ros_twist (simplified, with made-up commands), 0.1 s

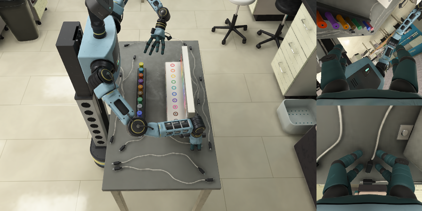R 543 -372 16, 4 0 -100, -3 100 0, 28, tips 19 -22 131, 19 22 131, -19 22 131, -19 -22 131. L 316 68 314, -27 -79 -55, 53 -60 60, 112, tips 19 66 131, 19 -66 131, -19 -66 131, -19 66 131. Base. Camera 334 -1013 1306, 0 58 -82, 100 -1 0

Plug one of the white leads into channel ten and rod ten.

right_twist: {linear: {x: -0.001, y: -0.003, z: -0.003}, angular: {x: 0.00, y: 0.00, z: 0.00}}
right_gripper: {position: 0.028}
right_thumb: {thumb_x: 0.000, thumb_y: 0.000, thumb_z: 0.000}
right_index: {index_x: 0.000, index_y: 0.000, index_z: 0.000}
right_middle: {middle_x: 0.000, middle_y: 0.000, middle_z: 0.000}
right_ring: {ring_x: 0.000, ring_y: 0.000, ring_z: 0.000}
left_twist: {linear: {x: 0.000, y: 0.000, z: 0.000}, angular: {x: 0.00, y: 0.00, z: 0.00}}
left_gripper: {position: 0.112}
left_thumb: {thumb_x: 0.000, thumb_y: 0.000, thumb_z: 0.000}
left_index: {index_x: 0.000, index_y: 0.000, index_z: 0.000}
left_middle: {middle_x: 0.000, middle_y: 0.000, middle_z: 0.000}
left_ring: {ring_x: 0.000, ring_y: 0.000, ring_z: 0.000}
cmd_vel: {linear: {x: 0.000, y: 0.000}, angular: {z: 0.00}}
